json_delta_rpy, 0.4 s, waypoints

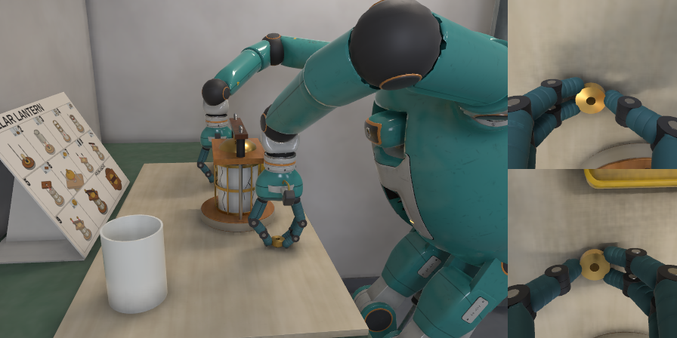R 525 -205 37, -1 0 -100, -100 -2 1, 18, tips 0 -18 145, 12 18 146, -12 17 146. L 419 147 29, 0 0 -100, 100 1 0, 18, tips 0 19 144, 12 -16 146, -12 -18 146. Base. Camera 549 830 403, -11 -94 -31, -99 11 1

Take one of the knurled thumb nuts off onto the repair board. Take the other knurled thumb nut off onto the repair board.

{"right": {"position": {"x": 0.4, "y": 0.3, "z": -7.7}, "rotation": {"roll": 0.1, "pitch": -0.3, "yaw": -0.3}, "grip": 0.03, "thumb": {"thumb_x": 0.0, "thumb_y": 12.5, "thumb_z": -4.3}, "index": {"index_x": 0.0, "index_y": -11.0, "index_z": -3.4}, "middle": {"middle_x": 0.0, "middle_y": -8.5, "middle_z": -2.9}}, "left": {"position": {"x": -0.3, "y": 0.2, "z": -0.6}, "rotation": {"roll": 0.0, "pitch": 0.0, "yaw": 0.1}, "grip": 0.03, "thumb": {"thumb_x": 0.0, "thumb_y": -13.3, "thumb_z": -5.0}, "index": {"index_x": 0.0, "index_y": 9.3, "index_z": -3.1}, "middle": {"middle_x": 0.0, "middle_y": 11.9, "middle_z": -3.9}}}
